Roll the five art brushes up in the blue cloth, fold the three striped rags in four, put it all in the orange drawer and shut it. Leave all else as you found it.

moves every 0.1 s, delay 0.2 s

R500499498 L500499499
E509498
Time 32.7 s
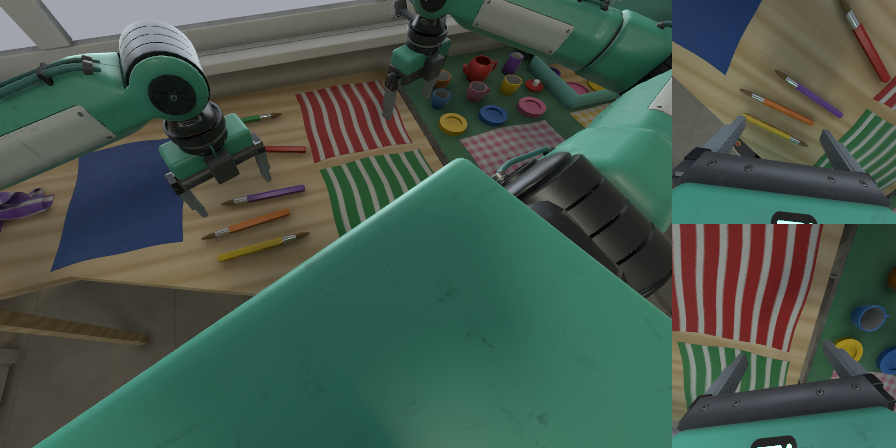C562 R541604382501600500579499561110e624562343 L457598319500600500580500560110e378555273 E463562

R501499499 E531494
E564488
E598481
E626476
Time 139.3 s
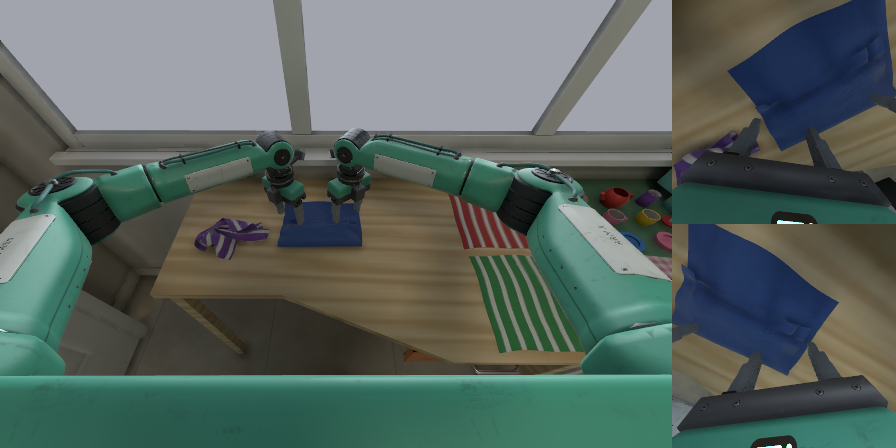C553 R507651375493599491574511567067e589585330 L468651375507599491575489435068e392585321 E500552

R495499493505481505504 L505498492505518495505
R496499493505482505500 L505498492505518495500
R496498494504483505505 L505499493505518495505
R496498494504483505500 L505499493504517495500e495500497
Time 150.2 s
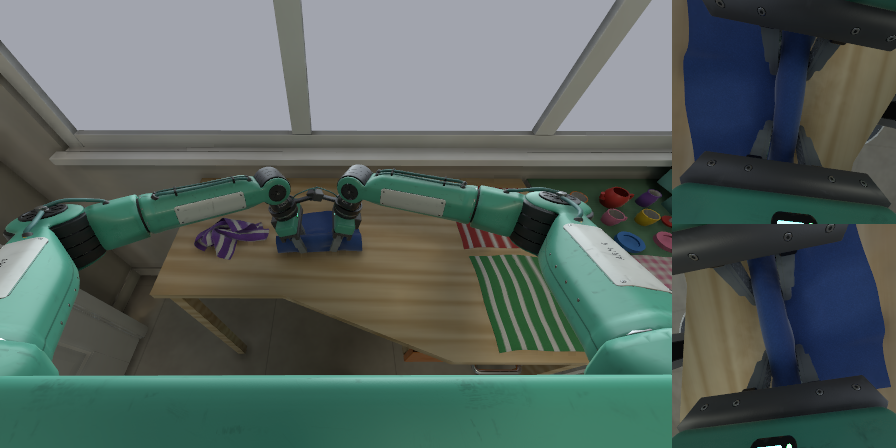C553 R498662357475595484498516599032e594594326 L478661357526595485501484401032e387593315 E500552

R501496490492500500500 L501496491493500500500
R500496491492500500500 L500497492493500500500e505499503
R500497492494500500500 L500497493493500500500e505498504
R500498494495500500500 L500497494494500500500
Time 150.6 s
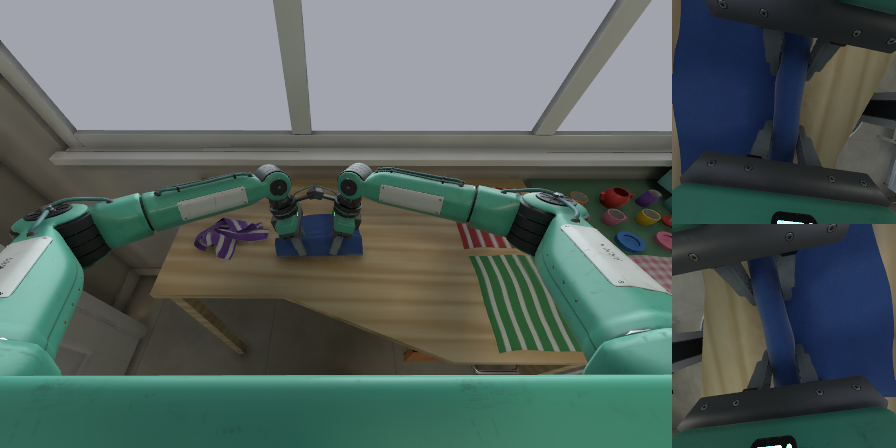C553 R498660353475593473499528596032e593595325 L478660354526593474501473404032e388593316 E500552

R501498495496500500500 L500498495
R500498497 L500498497498500500500
R500499497499500500500
hold
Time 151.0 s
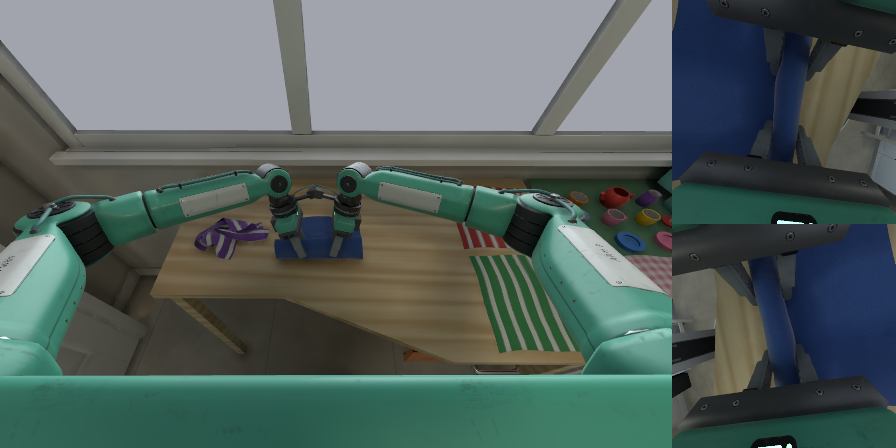C553 R498660351475591466499535594032e593596325 L478659352527591467501466406032e389592316 E500552

hold
hold
hold
R500498499498500500500 L500499499498500500500
R500498500495500500500 L500499499495500500500
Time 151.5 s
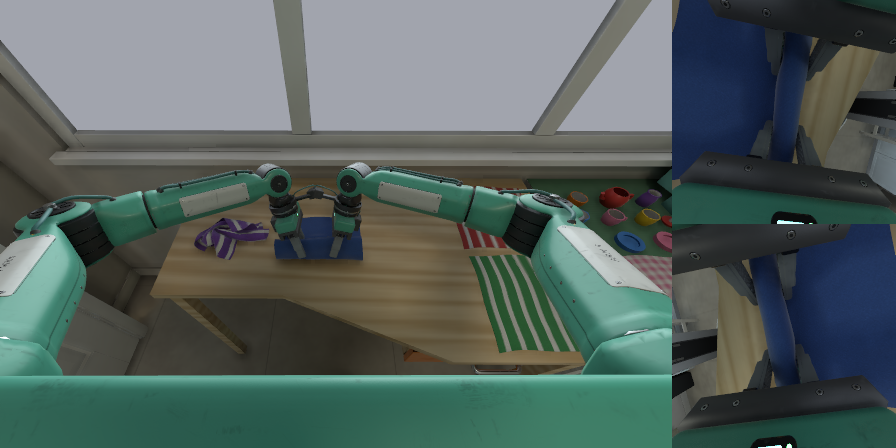C553 R498660351475590466499535594032e593596325 L478659352527590467501465406032e389593317 E500552

R500498500492500500500 L501498500492500500500
R501498500490500500497 L501498500490500500500
R501498500489500500496 L501497500489500500500
R500497500488500500490 L500497500488501500500
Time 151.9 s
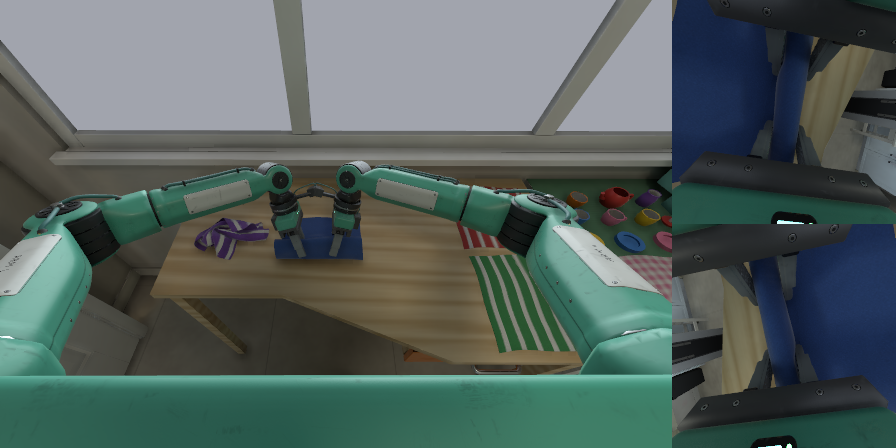C553 R498659351475586455499546589027e590597326 L478659352527586456501454411030e392594318 E500552

R500497500488500500500 L500497500488500500500
R500498500492500500510 L501499500492500500500
L500499499
hold
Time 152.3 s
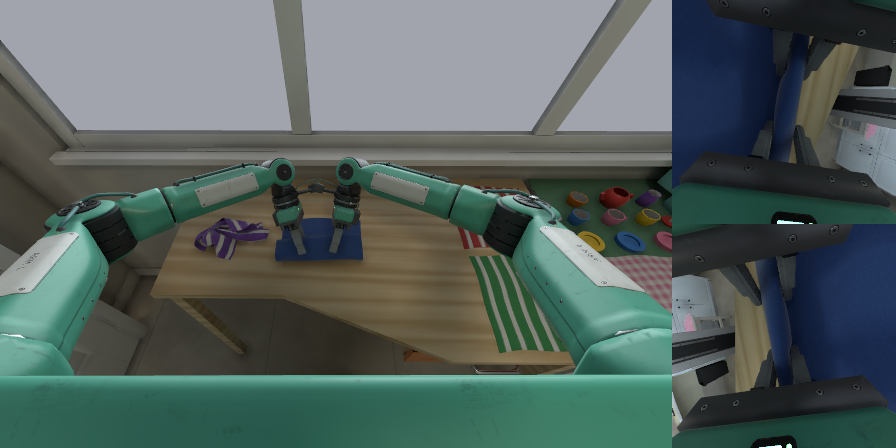C553 R498659352475578443499558581030e584599326 L478659352527579444500442418030e397595320 E500552

hold
hold
hold
hold
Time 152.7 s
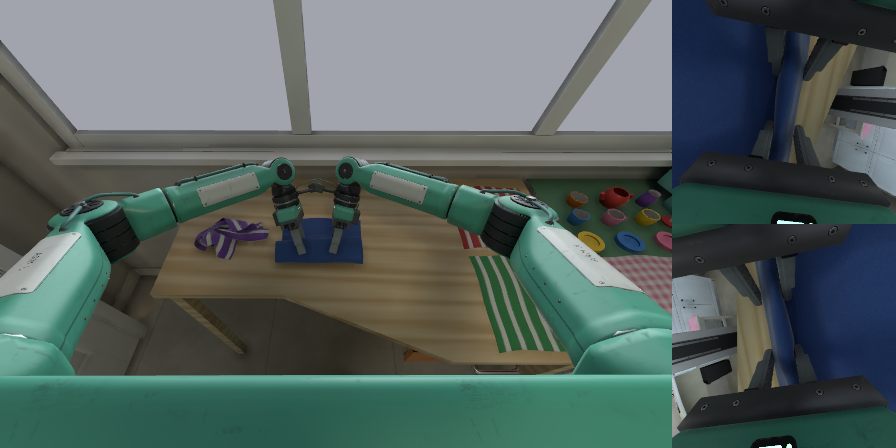C553 R498659352475579443499558581030e584599327 L478658352527579445500442418030e397595320 E500552

hold
hold
hold
hold
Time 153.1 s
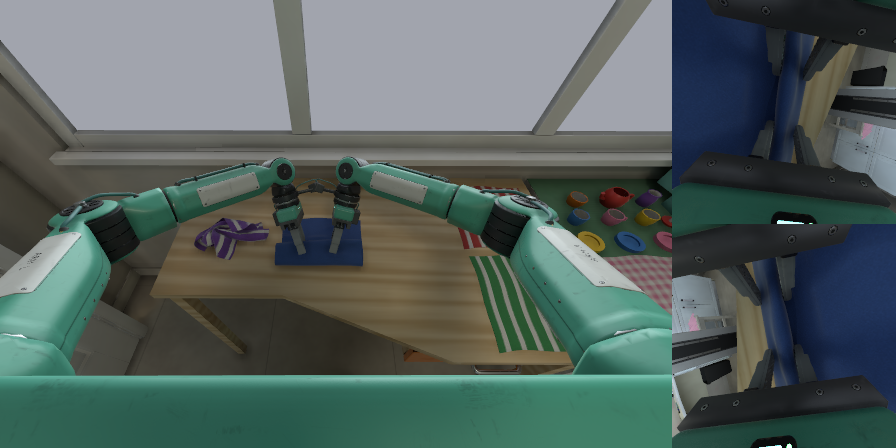C553 R498659352475579443499558581030e584598327 L478658352527579445500443418030e397595320 E500552

hold
hold
hold
hold
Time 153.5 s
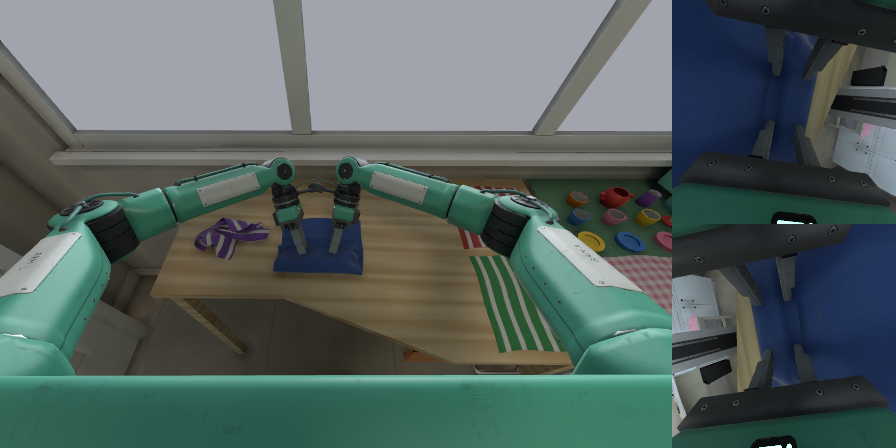C553 R498659352475579443499558581030e584598327 L478658352527579445500443418030e397595320 E500552

hold
R500495500502500500503 L500495499502500500503
R501492500504500500507 L500491500504500500507
R501488501506500500500 L500488501506500500500
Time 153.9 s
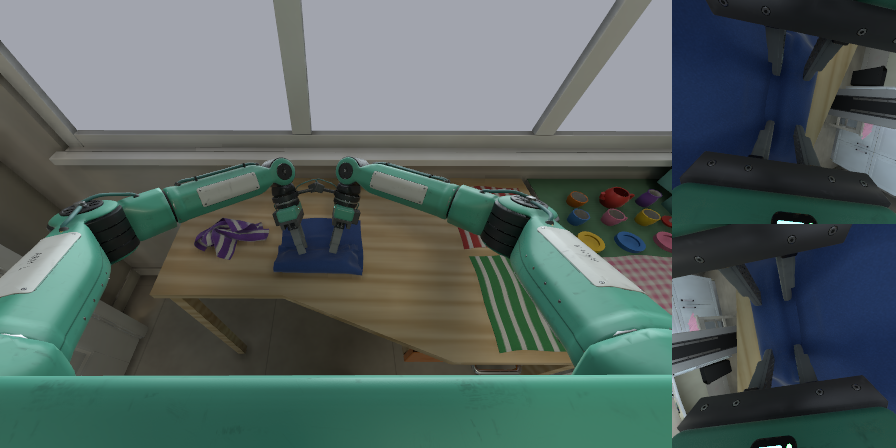C553 R498658352475579444499557582033e584598327 L478658352527579445500443418033e397595320 E500552

R501488501507500500503 L500488501506500500503
R500489501508500500500 L500489501507500500500
R500492500508500500510 L500491501508500500510
R501495500508500500500 L500494500508500500500
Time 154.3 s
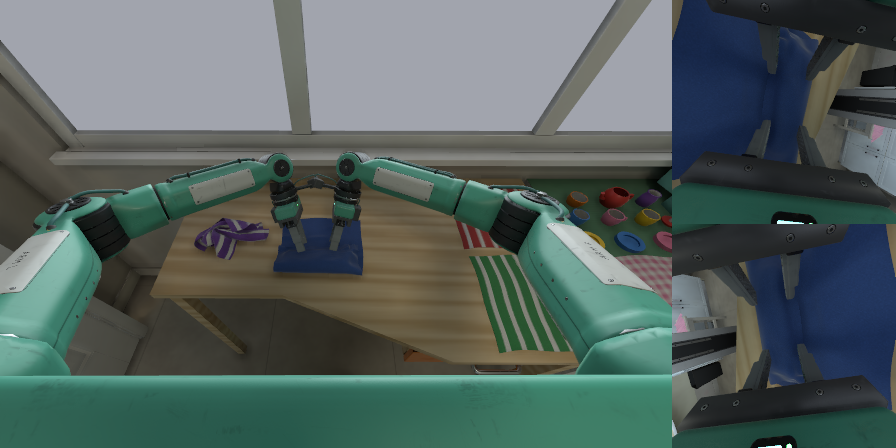C553 R498654353475584452499549587040e588595327 L478654353527584453500451413040e394592319 E500552

R501498499509500500510 L500498498509499500510
R501500497509500500500 L500500496509500500500
R501500496510500500509 L500500495510500500510
R500500495511500501500 L501499495511500500500
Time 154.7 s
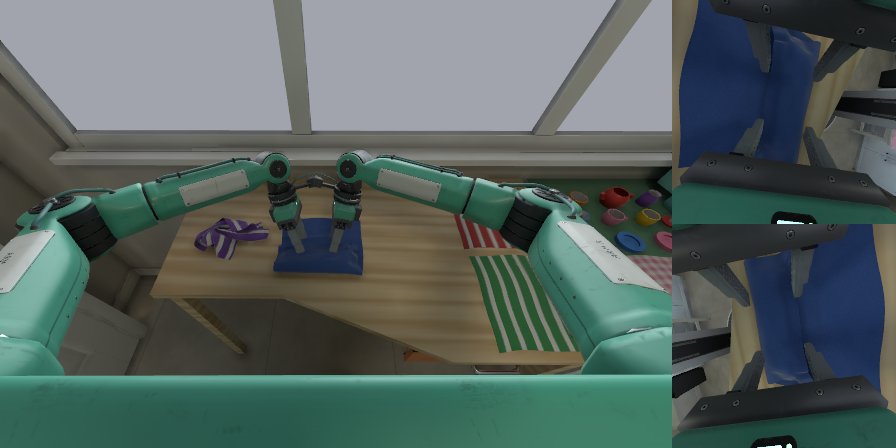C553 R499653352475590464499536593068e592594327 L477653353527590465501464407068e389591317 E500552

R500500494511500501510 L501500494511500500509
R501501494511500500500 L500500494511500500500
R500501494510500500510 L500501494510500500510e492496496
R500501494510500500500 L500501494510500500500
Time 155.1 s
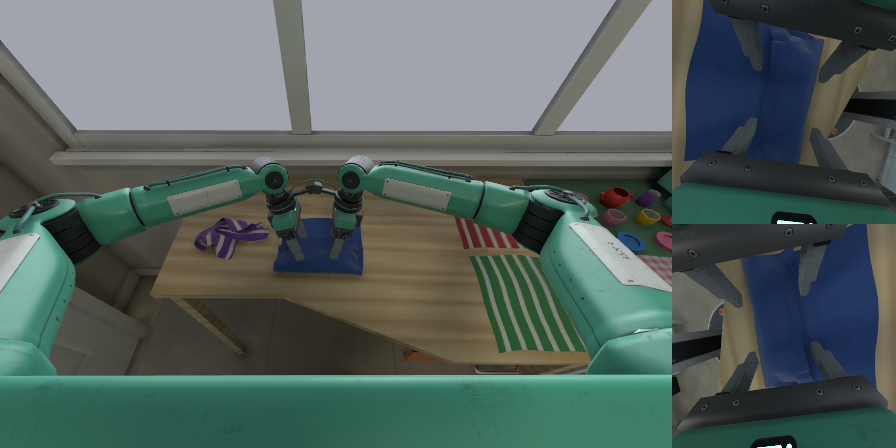C552 R499654350474594479499521598087e597593325 L478653351526594480501479402087e385590315 E500552

R501501494509500500510 L500501494509500500510
R501501494508500500500e505497499 L501501494508500500500
R500501495506500500509 L500501495506500500509
R500501496505500500500 L501501496505500500500
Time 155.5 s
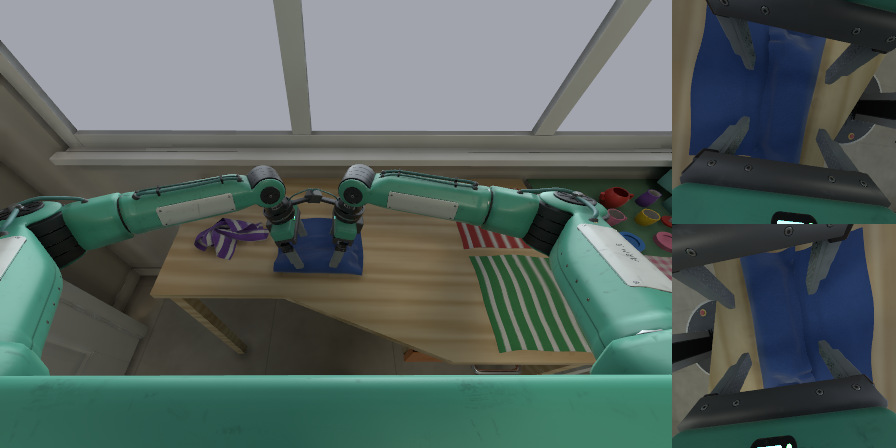C552 R499654349474596490499510599099e600593324 L478654349526596491501490401099e381589313 E500552

R501502497503500500500 L500502497
R501504498 L500503498
R500505499 L500505498
R500508498 L501508499
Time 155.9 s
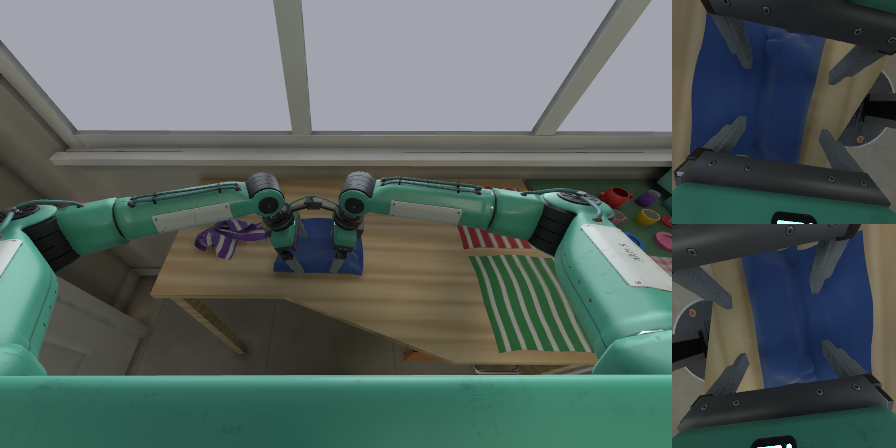C552 R499656348474596495499505600108e601593324 L478655348526596495501494400108e380589312 E500552

R500509498 L501510499501500500500
R501510499 L500510499
R500509499 L500509498
R500508499 L500507499
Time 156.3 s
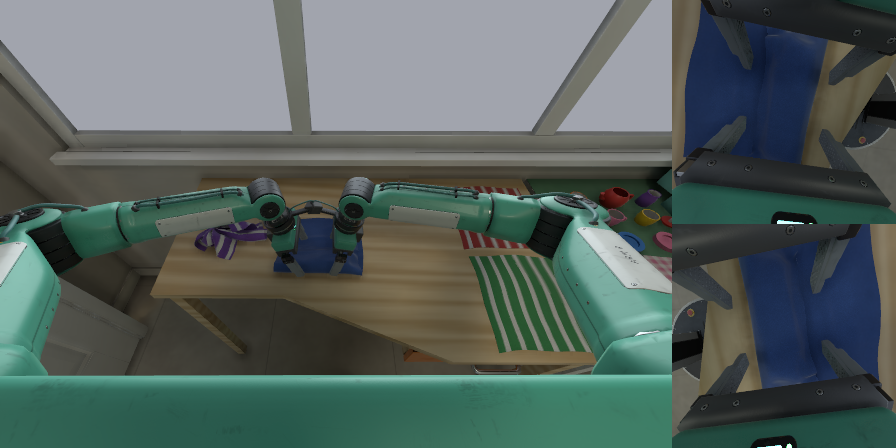C552 R499660347474596494499506600108e601595323 L478659348526596495501495400108e381591311 E500552

R500505499 L501505499
hold
R501500499
L500499499
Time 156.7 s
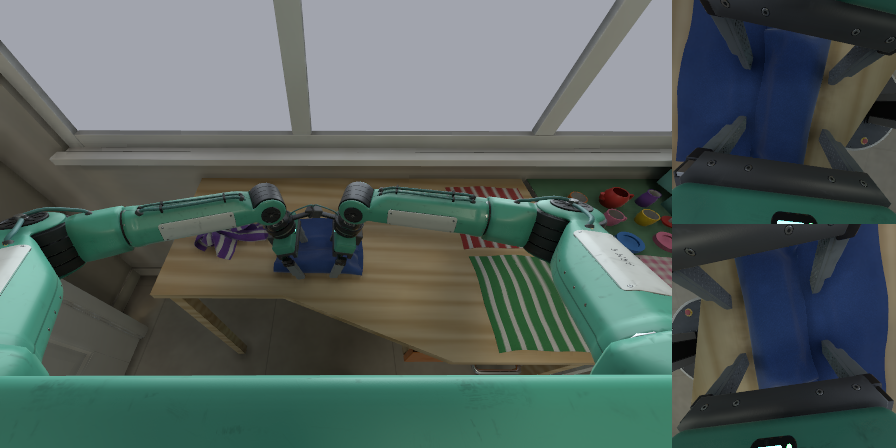C552 R499662347474596494499505600108e600596323 L478661348526596495501495400108e381593311 E500552

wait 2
L500500499
R500500499 L500501499
R500501499
R500501499 L501501499
